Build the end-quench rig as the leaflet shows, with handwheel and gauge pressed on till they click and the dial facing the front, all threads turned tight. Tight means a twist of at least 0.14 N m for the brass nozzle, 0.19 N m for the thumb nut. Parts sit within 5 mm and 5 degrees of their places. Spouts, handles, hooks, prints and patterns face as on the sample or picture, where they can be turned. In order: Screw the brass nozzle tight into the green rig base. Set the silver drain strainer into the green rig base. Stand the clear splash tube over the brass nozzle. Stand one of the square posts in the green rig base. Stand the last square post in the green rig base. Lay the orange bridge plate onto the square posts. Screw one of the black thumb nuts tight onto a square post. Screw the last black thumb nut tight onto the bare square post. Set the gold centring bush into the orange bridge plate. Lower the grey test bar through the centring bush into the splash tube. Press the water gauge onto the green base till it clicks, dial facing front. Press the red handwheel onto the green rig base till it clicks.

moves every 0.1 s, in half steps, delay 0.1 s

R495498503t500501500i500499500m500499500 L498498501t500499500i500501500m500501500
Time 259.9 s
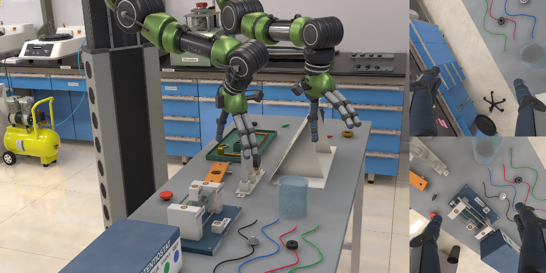C518 R514603552500600500549500413126t500425646i512574647m488574647e456522588 L574595545523588458457548577126t500575645i512426647m488426647e526532631

R502494499497500497500t500509500i500491500m500491500 L497492503501502498500t500491500i500509500m500509500
R511488493494502492500t500512500i500488500m500488500 L496480505502506499500t500488500i500512500m500512500
R509488478488500486500t500511500i500489500m500489500 L497474511506514495500t500489500i500511500m500511500
R499492460483494480500t500510499i500490499m500490499 L498476522511524493500t500489500i500511500m500511500
R484496443477486479500t500511500i500489500m500489500 L497482530516532488500t500489500i500511500m500511500
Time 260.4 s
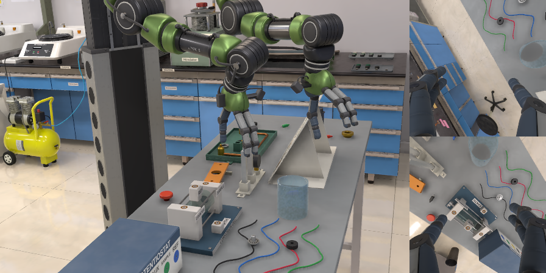C518 R515602551503600497548496413109t500436646i512562647m488562647e455523589 L574592546523588459460547579110t500564646i512437647m488437647e526532631

R468498434475478478500t500511500i500489500m500489500 L498486535519538487500t500489500i500511500m500511500
R454500432474470482500t500512500i500488500m500488500 L499486533519540487500t500489500i500511500m500511500
R445500433473466486500t500511500i500489500m500489500 L499488531517542486500t500489500i500511500m500511500
R439498438473462492500t500511500i500489500m500489500 L500490529516542488500t500489500i500511500m500511500
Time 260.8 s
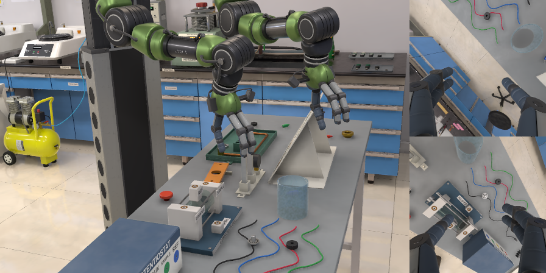C518 R512602540517597485556478420084t500449646i512550647m488550647e447531590 L574590551521590462480541589085t500552646i512450647m488450647e524534633

R436498443476460497500t500511500i500488500m500488500 L502490530516542488500t500489500i500511500m500511500
R429496450479460502500t500512500i500488500m500488500 L502490530516542488500t500489500i500512500m500512500
R426496455482460505500t500512500i500488500m500488500 L499492531518542489500t500488500i500512500m500512500
R422496462484460510500t500512500i500488500m500488500 L497492532517542491500t500496499i500503499m500503499
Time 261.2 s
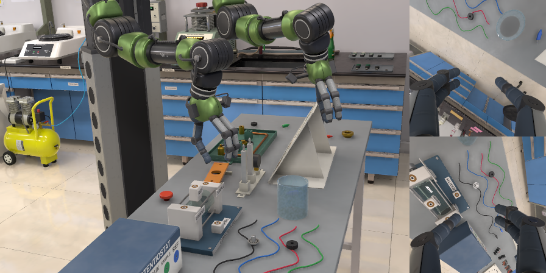C518 R502602529525594476572466439057t500462646i512536647m488536647e439538593 L574588556518592466506533594059t500539646i512462647m488462647e522536635

R416496467485458514500t500513500i500488500m500488500 L497492532519542491500t500485497i500511498m500511498
R411496471489458517500t500513500i500487500m500487500 L497492532517542491500t500497499i500502499m500502499
R405496476492458521500t500505499i500496499m500496499 L497492532517542493500t500487497i500511498m500511498
R399496480496460522500t500515494i500488496m500488496 L499492531517542493500t500502501i500499501m500499501
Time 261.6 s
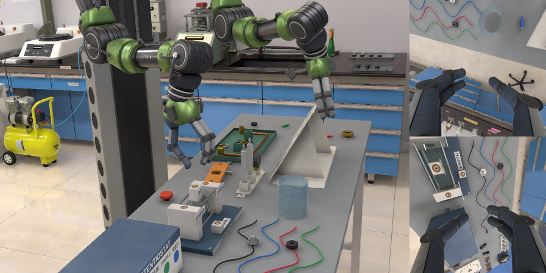C518 R488601523524594475586467461029t500477646i512523647m488523647e431542595 L574588561515595472531522592037t500526644i512472646m488472646e520539637

R394494485499462525500t500504499i500497499m500497499 L499492531514544494500t500493499i500505500m500505500
R388494492503462526500t500513496i500490498m500490498 L500494529514544494500t500506502i500497501m500497501
R382494498507464527500t500496503i500501502m500501502 L500494529514544494500
R375494505509466526500t500504499i500496499m500496499 L500494529514544494500
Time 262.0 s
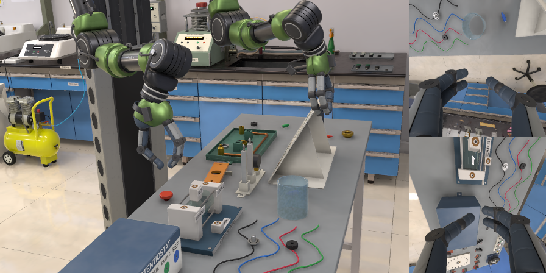C518 R470601520517596479596479483012t500486643i512515645m488515645e425546598 L574587566512596477555513583031t500523644i512475646m488475646e518542641

R371492512513468525500t500493503i500504502m500504502 L500492529514544494500
R367494519518470522500 L500492529514544496500
R367494525523472521500 L500492529513544498500
R371496518520472516500 L500494529511544497500
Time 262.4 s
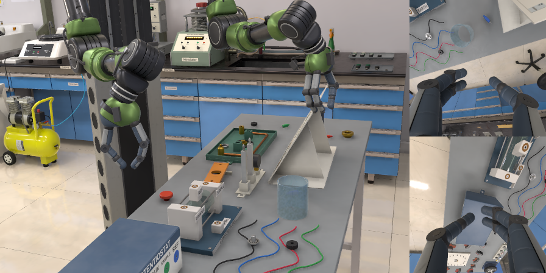C518 R448600522507599488600493502014t500484645i512515646m488515646e417550602 L574586571510598482575504566039t500529646i512473646m488473646e516544645

R377496507516468511500 L499494531511544497500
R382498490510464507500 L499494531511544497500
R384500476505458504500 L501494532511546499500
R383500467501456502500 L501494532511546499500
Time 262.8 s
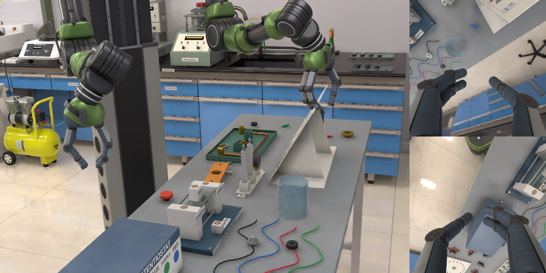C518 R427599523501600499598499520017t500482646i512517647m488517647e410552606 L574585576507599487589499545039t500529646i512472646m488472646e514547650

R381502465499454502500 L501494532511546499500
R387502466498458501500 L500494534510544501500
R399506468498464501500 L500496534510544501500
R420506476498474501500 L500496535510546503500
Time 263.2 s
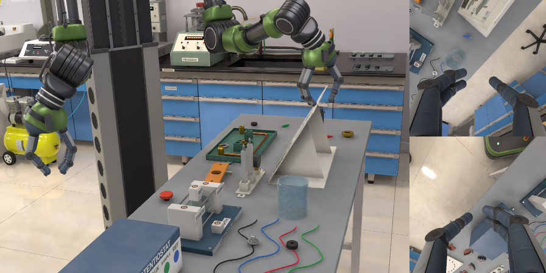C518 R407600517500600501590499544017t500482646i512517647m488517647e404553609 L575584581504600492598497519039t500529646i512472646m488472646e513549655

R446508484498482501500 L500496535510546503500
R469506493 L500496534508542502500
R488504498500494500500 L501500532508536502500
R496500501500498500500 L502502528506528502500
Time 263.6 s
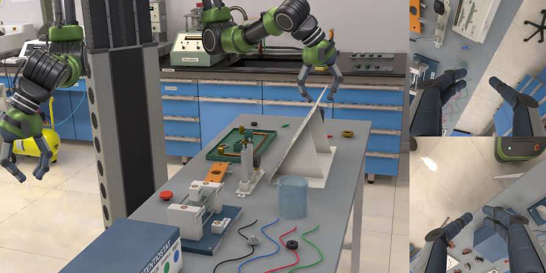C518 R396601514500600500583500555017t500482646i512517647m488517647e401554609 L574583587501600497600498492039t500529646i512472646m488472646e511551660

L501502519504520501500
L498502512502512501500
hold
L499500504
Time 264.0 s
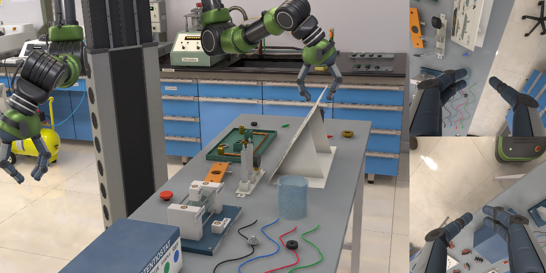C518 R396601514500600500583500556017t500482646i512517647m488517647e401554609 L575584590500600500598500479039t500529646i512472646m488472646e510552663

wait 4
L499498504
R499498504
hold
hold
hold
B500500501
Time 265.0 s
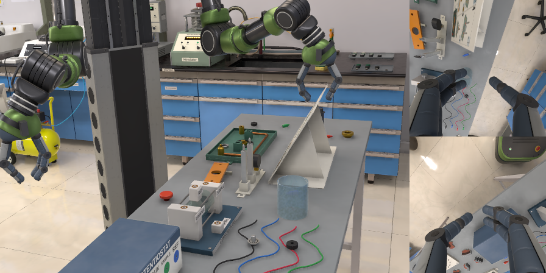C518 R396601514500600500583500556017t500482646i512517647m488517647e401554609 L575584591500600500598500478039t500529646i512472646m488472646e510552663

L499498502 B500500506
B500500516
B501500527
B501499538
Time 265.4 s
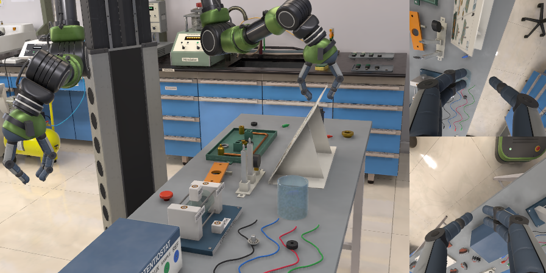C518 R400602512500600500581500559017t500482646i512517647m488517647e402554609 L577584595500600500598500481039t500529646i512472646m488472646e511552665

B502499548
B502499557
B502499564
B501499570
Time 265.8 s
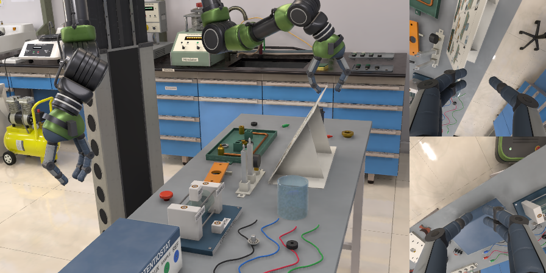C518 R425602508500600500571500570017t500482646i512517647m488517647e412554604 L588584615500600500600500496039t500529646i512472646m488472646e512552674

B502499575
B502499579
B502499582
R499498502 B502499582
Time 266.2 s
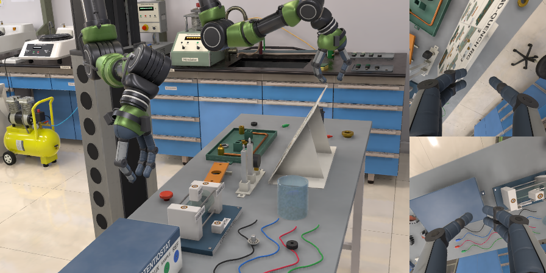C518 R463601509500600500554500584017t500482646i512517647m488517647e428554599 L598584650500600500598500518039t500529646i512472646m488472646e510552689

B503499581
B503499579
B502499575
B502499569
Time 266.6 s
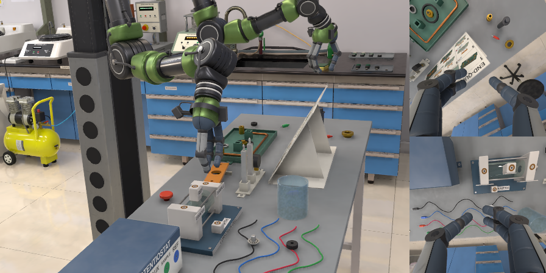C518 R502601519500600500533500594017t500482646i512517647m488517647e447554598 L600584687500600500591500541039t500529646i512472646m488472646e506552705

B502499562
B502500555
B501500546
B501500536
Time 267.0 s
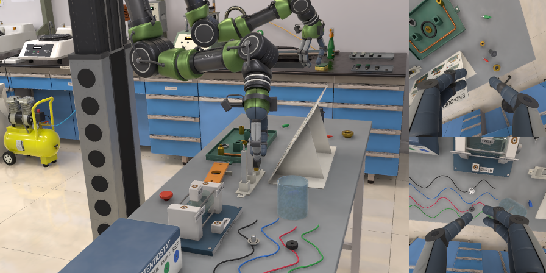C518 R529601532500600500516500599017t500482646i512517647m488517647e461554601 L595584715500600500583500556039t500529646i512472646m488472646e499552717

B500499525
B500500514
hold
hold
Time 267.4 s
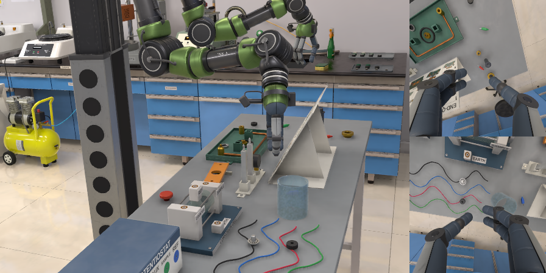C518 R538601538500600500509500600017t500482646i512517647m488517647e467554603 L593584725500600500579500561039t500529646i512472646m488472646e495552722

hold
hold
L499500504
L498508506
L498544512
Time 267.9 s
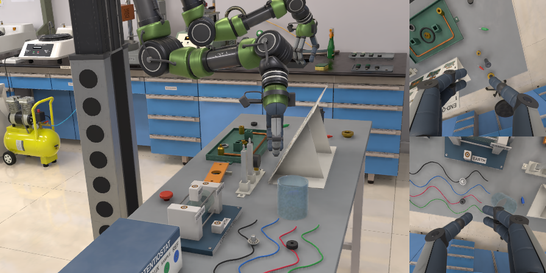C518 R538601538500600500509500600017t500482646i512517647m488517647e467554603 L593584725500600500579500561039t500529646i512472646m488472646e496552722

L500584515
L500618515
L499632510
L498636508500498500500
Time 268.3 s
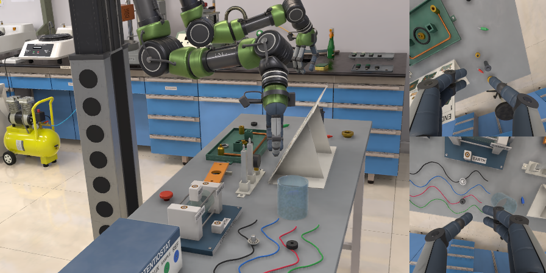C518 R538601538500600500509500600017t500482646i512517647m488517647e467554603 L593595727500600500579500561039t500529646i512472646m488472646e494553722

L498638506
L497636503
L498634501
L498620501
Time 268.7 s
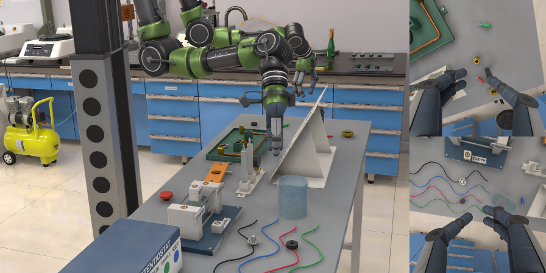C518 R538601538500600500509500600017t500482646i512517647m488517647e467554603 L593619728499600500578500562039t500529646i512472646m488472646e494553723

L498604501
L498578501
L498552501
L496528501
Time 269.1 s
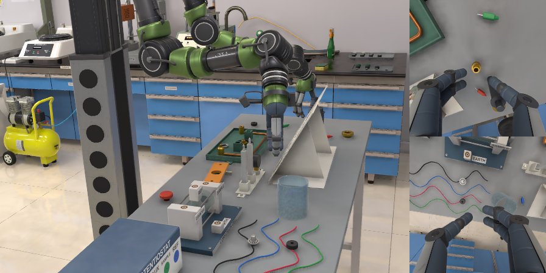C518 R538601538500600500509500600017t500482646i512517647m488517647e467554603 L593638728499600500578500562039t500529646i512472646m488472646e499551722

hold
hold
hold
hold
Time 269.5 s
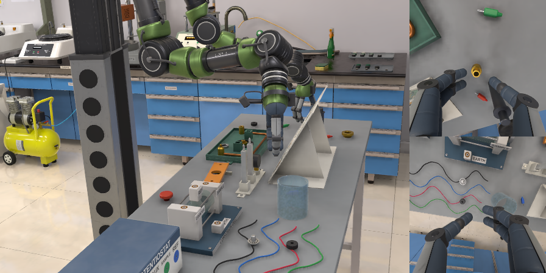C518 R538601538500600500509500600017t500482646i512517647m488517647e467554603 L593642728500600500578500562039t500529646i512472646m488472646e500551722

L499514498
L499530498498498499500
L499546498
L498552499
L500548500
